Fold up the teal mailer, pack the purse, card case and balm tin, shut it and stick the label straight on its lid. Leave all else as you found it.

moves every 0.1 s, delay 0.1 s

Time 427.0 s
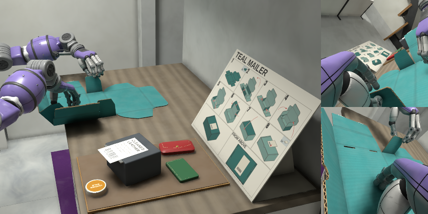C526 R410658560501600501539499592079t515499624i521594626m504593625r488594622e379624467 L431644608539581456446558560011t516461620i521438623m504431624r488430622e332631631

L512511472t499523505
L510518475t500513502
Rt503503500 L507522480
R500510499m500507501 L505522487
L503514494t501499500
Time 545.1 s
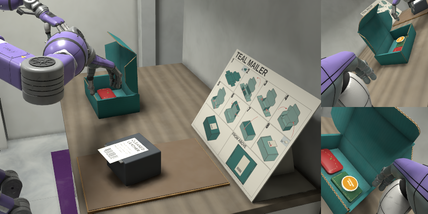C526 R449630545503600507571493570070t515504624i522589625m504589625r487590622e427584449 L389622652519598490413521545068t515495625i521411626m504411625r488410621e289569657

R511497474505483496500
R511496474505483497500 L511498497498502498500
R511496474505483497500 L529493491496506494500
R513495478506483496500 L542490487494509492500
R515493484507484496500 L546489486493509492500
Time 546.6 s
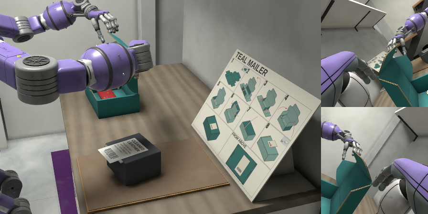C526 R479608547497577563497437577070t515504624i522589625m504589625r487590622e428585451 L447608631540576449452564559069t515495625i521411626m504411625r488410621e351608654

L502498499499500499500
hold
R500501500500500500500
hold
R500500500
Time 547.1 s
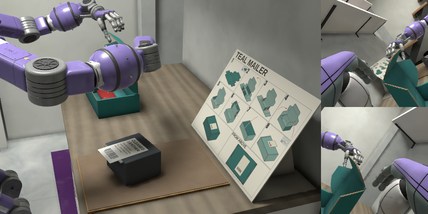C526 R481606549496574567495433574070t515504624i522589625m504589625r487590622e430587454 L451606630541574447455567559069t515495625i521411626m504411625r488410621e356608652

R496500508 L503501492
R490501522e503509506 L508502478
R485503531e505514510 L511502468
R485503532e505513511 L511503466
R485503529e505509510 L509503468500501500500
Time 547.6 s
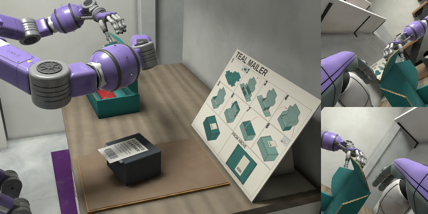C526 R478607557495575567495433574070t515504624i522589625m504589625r487590622e432591457 L454607621541574447455567559069t515495625i521411626m504411625r488410621e357610651

R486504524e504506508 L507505473
R484506516500497500500e502505505 L500505477500503500500
R481506505500493500500e499506501 L490506484500506500500
R479507498501491500500t501502500e497510499 L483508487500509500500
R479508495501490500500i499500500e496510498 L480509490500510500500t500497500i500501500m500501500r500505500
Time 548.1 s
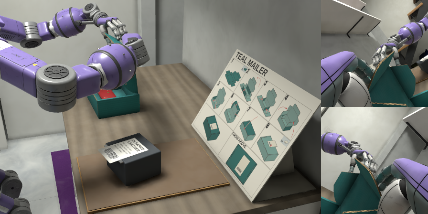C526 R469609567492575566491434574071t514503624i521589625m504589625r488590622e433594460 L454609608538575445458567561070t515497624i521411626m504411625r488410621e359612648

R479510493500490500500 L480510491499510500500t501492500i500504500m500502500r500506500
R479512492500491500500t502503501 L480512491499509500500
R480514493500492501500t502504501 L480514491500508500500i500505500m500502500r500503500
R482515493500493501500e494510496 L482516492500507500500t503494500m500503500r500502500e489506501
R483517494t503504500i501499500e492512495 L484518493t503497500i500504500m500502500
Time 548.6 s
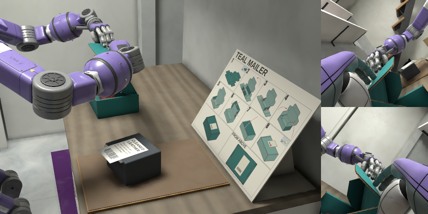C526 R457615564482574564479433571071t514503624i521590625m504589625r487590622e431598458 L443615603528574439469567568066t513494624i521412625m504413625r488416621e355616648

R484519495500498500500e491508492 L485521494500502501500t502499500i499503500
R487520492i500498500e492503491 L485521497i499502500m500499500
R490520489e491503490 L485521502t501500500
R493519486i499496500e489505489 L486521506
R495519484e488506490 L486520508t501500500
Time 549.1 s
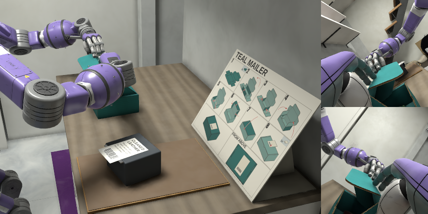C526 R450624560479574563476433570070t516505624i522591625m504589625r488590622e426602454 L435624600526574438472567569066t515493624i522410625m504414625r488417621e347621649

R495519487t499499500e489508492 L486519506t500502500i500501500m500497500r500493500
R493522491i500497501e490511495 L487522503
R491522494e490512496 L489523499
R491522494t499499500e490511497 L490522498i500502501
R493517495i500498500 L492517499
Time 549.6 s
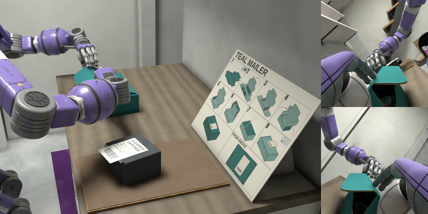C526 R446635554479574564476433570068t516506624i521589625m504589625r487590622e420607450 L427635603526574438472567569069t515494624i521410625m504411625r488411621e338625648

R497508498 L496508500
R503495500 L502494503i500502500
R510479500 L508477507
R517468500 L513467512i500502500
R519467499i499500500 L514466514i500500499
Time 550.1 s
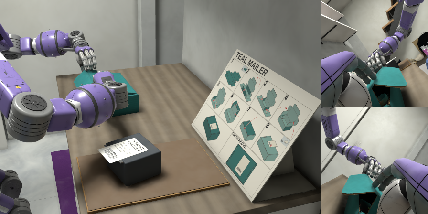C526 R445636552479574564476433570068t515505624i521588626m504589625r488590622e419607449 L426636604526574438472567569068t515495624i521412626m504411625r488411621e338624648

R521467497 L512468520i500499500
R522465495i500501500e510488504 L506472529
R517471496 L502480527
R508486498 L501491514
L500499502
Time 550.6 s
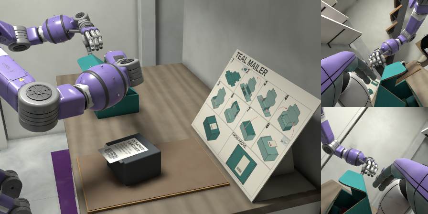C526 R456618550479574563476433571068t515505624i521588626m504589625r487590622e424602452 L431620616525574438471567569069t515495624i521411626m504411625r488411621e345617652

L500500499
hold
hold
R499489500497507500500t500503500i500498500m500497501r500498500 L508502517504499501500t500503500i500498500m500497500r500498500
R497479499494514500500t500509500i500493500m500492501r500492500 L518504533508499503500t500506500i500495500m500495500r500495500
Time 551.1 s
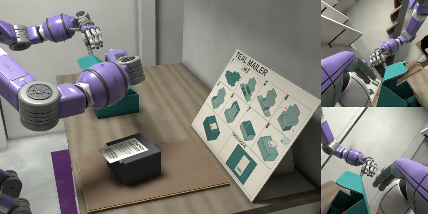C526 R456617550479574563476433571069t515505624i521588626m504589625r487590622e424602452 L431620617525574438471567569069t515495624i521411626m504411625r488411621e345616652

R495477500493516499500t500512500i500489500m500488500r500489500 L530508532512499505500e538473499
R494480501493516499500t500510500i500489500m500489500r500489500 L540515524515499507500
R494481502493517499500t500508499i500496499m500497499 L546518522516497507500
R493482502494516499500t500499500i500498500m500498500r500498500 L544518518517496506500
R493486503496513499500t499500500i500498500r500498500 L533513508515496504500
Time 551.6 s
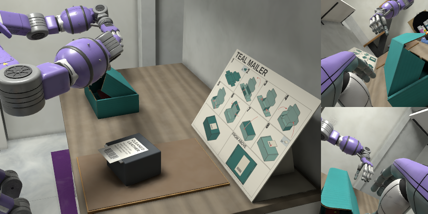C526 R455606550499583555501445583042t515519624i521576625m504576625r488576622e419587442 L451627633518589459463545581079t515501624i521406626m504406625r488406621e367603648

R494490504497510500500t501513498i500490499m500494499 L525510497513496502500
R495494504498508500500t500501500i500499500m500499500 L521510493512496500500
R495494506498509500500 L521509490511496500500
R493497511499512500500 L519509477508499503500
R490499516500514499500 L518509463506501505500
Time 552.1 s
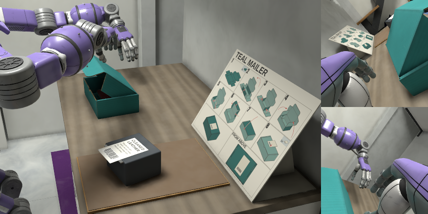C526 R452602553510586550517449584039t515520624i521574625m504574625r488575622e417582440 L464633631517597481457525587079t515501624i521406626m504406625r488406621e379596640

R488500520501515499500 L519510456506502505500
R487500525502516499500 L520510452508502505500e519496476
R490499526501514502500e526526530 L520510452508500504500e518496476
R491499526498510506500 L520510451508499502500e517498474
R491500522496508506500 L514513460507500501500e512501478
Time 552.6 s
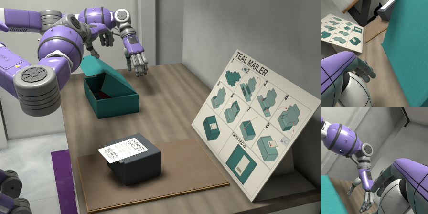C526 R446601565521586546540449577041t515519624i521575625m504574625r488575622e426591449 L474639606508600494457509590079t515501624i521406626m504406625r488406621e389595627

R492501517495509503500 L506515475505500501500
R493501514495509502500 L502517484
R494500514495509502500 L502517486502500500500
R494501514496512500500 L501512490
R494501514496515498500 L500504496
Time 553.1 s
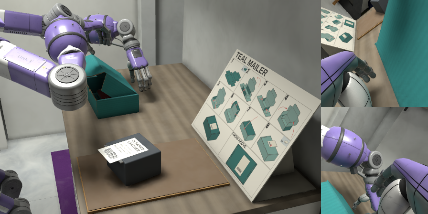C526 R442602574523591535556459572041t515519624i521575625m504574625r488575622e438598471 L477648593506600502457501590079t515501624i521406626m504406625r488406621e393597619

R492501515496517496500
R492501514496517495500 L500500501
R492501513500515494500
R493501512504512493500
R493502512506509492500e499502528
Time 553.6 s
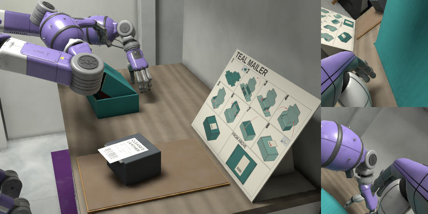C526 R439602581539589523571455554041t515519624i521575625m504574625r488575622e444600499 L477648593506600502457501590079t515501624i521406626m504406625r488406621e393598618

R492502512507509491500e504485524
R494501509506506493500e505476516
Re503486505
hold
hold
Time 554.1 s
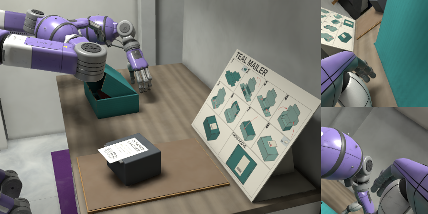C526 R437603586551582526571443542041t515519624i521575625m504574625r488575622e446594509 L477648593506600502457501590079t515501624i521406626m504406625r488406621e393598618

hold
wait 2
L500500501
hold
hold
L495500498500501502500
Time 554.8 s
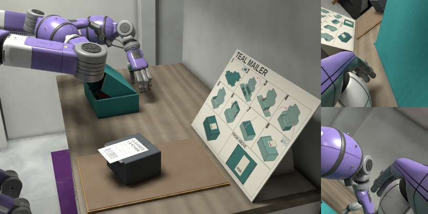C526 R437603585550582526571443542041t515519624i521575625m504574625r488575622e446594509 L477648593506600502457501590079t515501624i521406626m504406625r488406621e393598618

R500502500e500496500 L491500496499502504500
R497509500499501501500e503485501 L489501496499502504500
R495516499498502502500e503476505 L490500496499502504500
R494519498498502501500e503475506 L493500498
R493520498498502500500e502478509
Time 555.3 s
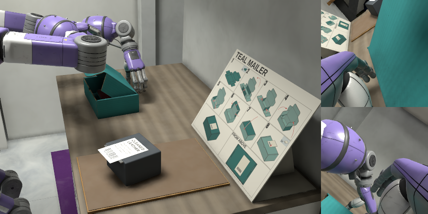C526 R436606585550583524572445542041t515519624i521575625m504574625r488575622e447589510 L472648592501600501459500591079t515501624i521406626m504406625r488406621e392598620

R493521498e500476512
R495521498501501499500e499478512
R497520498504499496500e499491508
R500521499506497494500e498499506
R504522500506495495500e500503498
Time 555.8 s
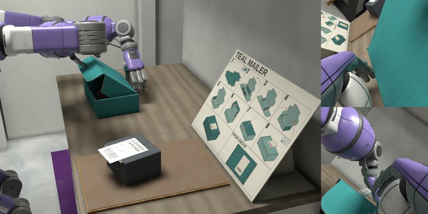C526 R433619584554580526570440540041t515518624i521575625m504575625r488575622e447578515 L471648592500600500459500591079t515501624i521406626m504406625r488406621e392599620

R507521501505494496500t500501500e502507490
R508521502505495495500e500513493
R508521502506498493500e499521497
R504522501506500491500e497531500
R499521499505500491500t500503500e495535500
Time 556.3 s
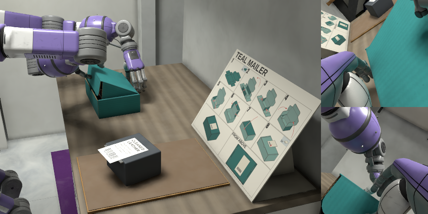C526 R436630585560570538559429538042t515517624i521575625m504575625r488575622e447584513 L471648592500600500459500591079t514500624i521406626m504406625r488406621e392598620

R497515498502500497500e496527494
R498507498497500505500e499514487
R499501499493501511500t499502501 Lt503500500i501500499
R499498500491501513500
R499497500490500514500 Lt503500501
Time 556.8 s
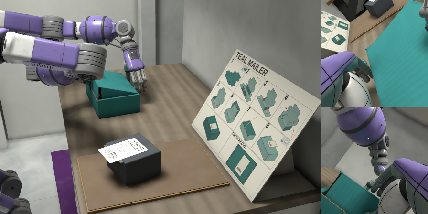C526 R434635584557573537562432539040t516520624i521575625m504575625r488575622e446595510 L472648592500600500459500591079t514500624i521406625m504406625r488406621e392598620

R498499499490499515500t499501500
R497502499490500515500t500499499e503490493 Li500500501
R497505499490500515500
R497510500492500513500
R497514500493500511500 Lt500501500
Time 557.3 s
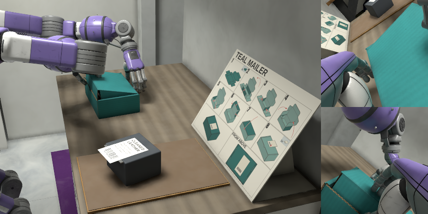C526 R432636583532593520578463550041t515520624i521575625m504576625r488575622e447590505 L471648592500600500460500591080t516501625i521406626m504406625r488406621e392599620

R498517499493500510500m500498500e500500498 Lt500496500i500503500m500501500
R499515499494500509500 Lt500490501i500506500m500503500
R499509500 Lt500486501i499508501m500504500
R499503500499500502500m499497499 Lt499503499i500497500m500498500
Lm500497500
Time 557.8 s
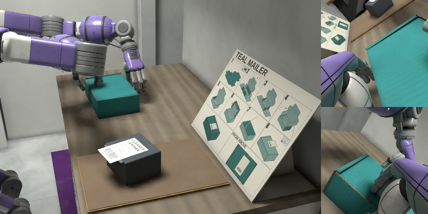C526 R431643583518598511583478552041t515519624i521575625m504576625r488575622e447590504 L471648592500600500459500591067t515493626i521412626m504409625r488406621e392598620

Lt500509499
R501499500t500502500i501497500r500497500 L501497500t500500499i500501500m500503500r500503500
R503482501t501503500i500498500m501499500 L505480502t500492500i500507500m500509500r500509500
R508463501t501513498i500492499m501498500e504476494 L507464505499499500500t500488500i500510500m500512500r500512500
R518462491t502523494i500488497m501494499e503474478 L496462512498497499500t500488500i500510499m500512500r500512500
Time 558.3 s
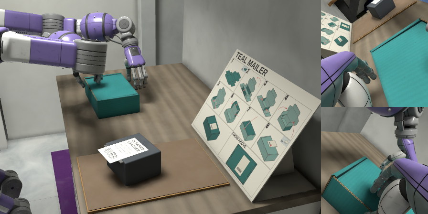C526 R432637583517598511583480552037t515522624i521573625m504574625r488572622e447589504 L473642592500600500459500591067t515494624i521412626m504412625r488412621e393596620

R526472480t500498500i501500500m500499500e500479462 L482469521497495498500t500489500i500510500m500512500r500512500
R527483470i500505501m500500501e496486449 L472478526496493497500t500490500i500512500m500512500r500512500
R527490461t499487503e490492441 L466483528495492497500t500491500i500512500m500510500r500510500
R526493457e484495439 L464486528494491497500t500492500i500506500m500505500r500505500
R526493457500501500500e479496439 L464486528494491497500t500497500i500504500m500503500r500503500
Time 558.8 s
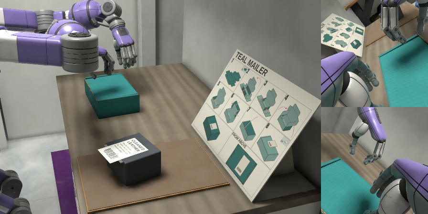C526 R445626568517598511583480552034t515523624i521571625m504572625r488572622e445579482 L461628605506600494449508585032t515478624i521430625m504431625r488430621e380597639

R526493457e473497443 L464486529494492498500t500501500i500501500m500501500
R526493456500501500500e469496447 L466487527494492498500t501496499i500505499m500502499
R526493457 L479492516t500498500i500501500m500501500e474501515
R525494456 Lt500496500i500502500m500501500
R524494454500501499500 L501499500t500500501i500499500m500499500
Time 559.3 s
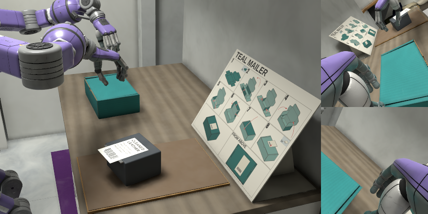C526 R459622543518598511583479551035t515522624i521571625m504572625r488572622e429577452 L446621617511598487439518577025t515474624i521433625m504433625r488432621e359600654

R518496453501501498500 Lt500501500i500499500m500499500
R510496451502501497500 Lt500501500
R503499450502501496500
R496501449503501495500
R491502449504500494500
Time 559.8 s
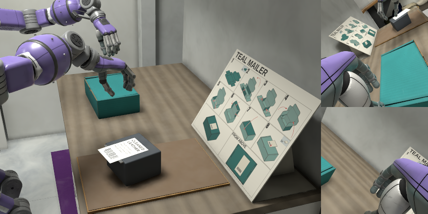C526 R465620517523596514583473549035t515522624i521571625m504572625r488572622e403578432 L446622617511599486439517577026t515474624i521433625m504432625r488432621e359599654

R488502450504500494500e431502483
R488503450504501494500e433499490
R488504451504501494500e440486497
R488504452504500495500e450470502
R491502463503500496500e468466504
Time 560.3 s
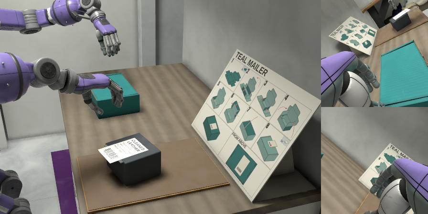C526 R458621489534592521579460546035t515522624i521571625m504572625r488572622e366576424 L446622617511599486439517577026t515474624i521433625m504432625r488432621e359599654

R494501474502500496500
R497501478501501497500
R498501479501501497500e514444515
R495502479502500497500e510462513
R491502467503500496500
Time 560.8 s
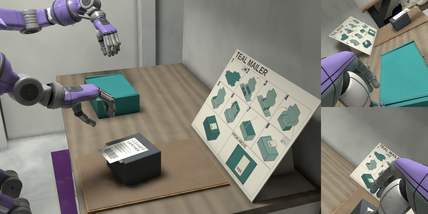C526 R456622476540589523577454544035t515522624i521571625m504572625r488572622e362550430 L446622617511599487439517577026t515474624i521433625m504432625r488432621e359599654

R489503455503500495500
R488503451504500494500
R488503455504500494500
R492503471
hold
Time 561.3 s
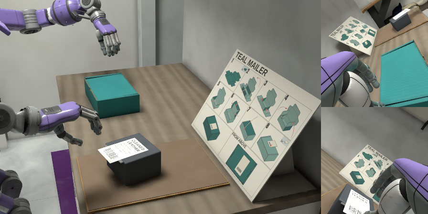C526 R449623452550582528571443541035t515522624i521571625m504572625r488572622e364541433 L446622617511599487439517577026t515474624i521433625m504432625r488432621e359599654

R501500500
hold
R500502500501500499500t500503500i500498500m500497500r500496500
R501514500505500493500t500505500i500496500m500495500r500494500
R503527500508499487500t500505500i500496500m500495500
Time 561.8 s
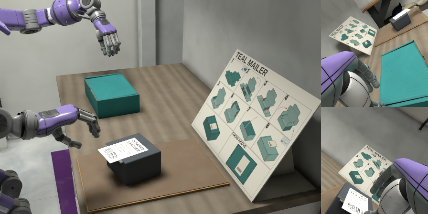C526 R449624452551580530570441540032t515524624i521570625m504570626r488570622e364542433 L446622617511599486439517577026t515474624i521433625m504432625r488432621e359599654

R505533500509498484500t500501500i500498500m500499500
R506532502509498485500t501507498i500496499m500498499
R509525506507498488500t500501500i500499500m500499500
R513517508504499492500t500504499i500498499m500498499
R514509509502500497500t501511498i500494499m500496499
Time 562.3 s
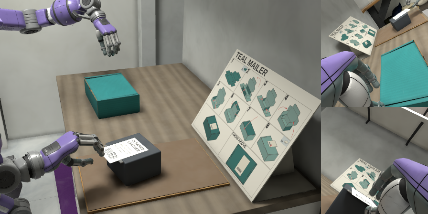C526 R454638454569559543550419531021t516530624i521566625m504566625r488566622e372566425 L446622617511599487439517577026t515474624i521433625m504432625r488432621e359599654

R514503509t500498501i500500501m499500500
R515501510t500501500i500500501m500499500
R514501509t499493502i500503501m500502501
R508500505
hold
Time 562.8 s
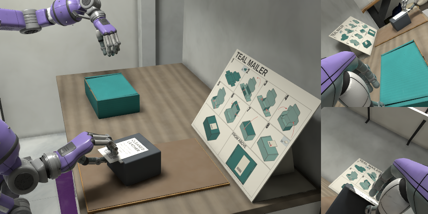C526 R461640458569558543549418531019t515531624i521565625m504565625r488566622e379572425 L446622617511599487439517577026t515474624i521433625m504432625r488432621e359599654

R500500500
hold
Rt500504500i500497500m500497500r500496500
Rt500507500i500495500m500495500r500494500
Ri500495500m500495500r500494500
Rt500506500i500494500m500495500r500494500
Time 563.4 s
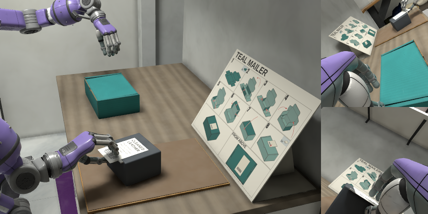C526 R462640458569558543549418531019t515530625i521564626m504564625r488564622e379572425 L446622617511599487439517577026t515474624i521433625m504432625r488432621e359599654

Rt500505500i500494500m500495500r500494500
Rt500505500i500494500m500495500r500494500
Rt500506500i500494500m500495500r500494499
Rt500503499i500498499m500499499
Rt501507498i500496498m500499499r500499499
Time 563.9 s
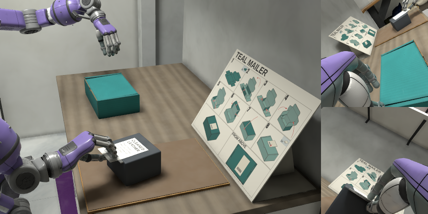C526 R461640458569558543549418531003t515538625i521556626m504557626r487554622e379572425 L446622617511599487439517577026t515474624i521433625m504432625r488432621e359599654

Rt501511496i499494497m500497498r500498499
Rt501513495i499492497m500496498
Rt501511496i499491497
R500501500t501509497r501497499 L500500500
R500496500e492500499
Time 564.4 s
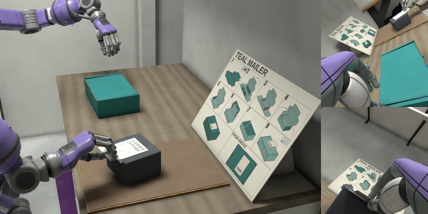C526 R462640459570557543548418531000t515542624i521556626m504556625r487554622e379572425 L446622617511599487439517577026t515474624i521433625m504432625r488432621e359599654

R500489500e489495499
R498478499
R497468498
R496458499
R497453504501500499500
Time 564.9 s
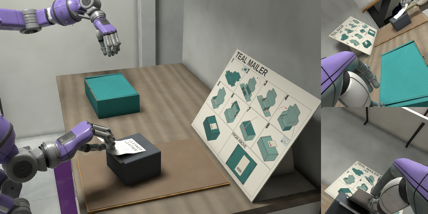C526 R461631458569558543549419531000t515543624i520554625m504555625r488551621e372566425 L446622617511599487439517577026t515474624i521433625m504432625r488432621e359599654

R501461520502501497500
R505474537503502495500
R509486546503503494500e495521496
R510493550503503494500
R510496551504503494500
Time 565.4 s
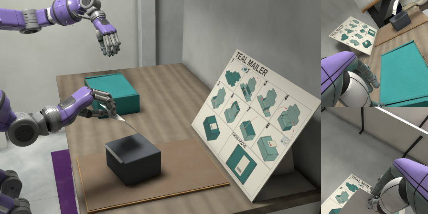C526 R463613472574552542545415527000t515543624i520554625m504555625r488551621e364564425 L446622617511599487439517577026t515474624i521433625m504432625r488432621e359599654

R510496552504503494500
R510496553503503494500
R510497551502503494500
R510497552502503495500
R510497551503503495500
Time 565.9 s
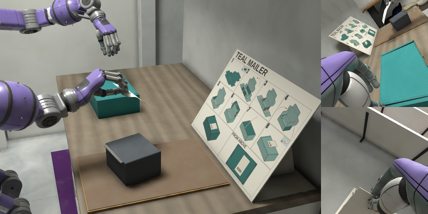C526 R469610501582541541536409519000t515543624i520554625m504555625r488551621e381578425 L446622617511599487439517577026t515474624i521433625m504432625r488432621e359599654

R506498551502503496500
R501498552502503498500
R494500552502504501500
R487502550501504503500
R481503550500503505500
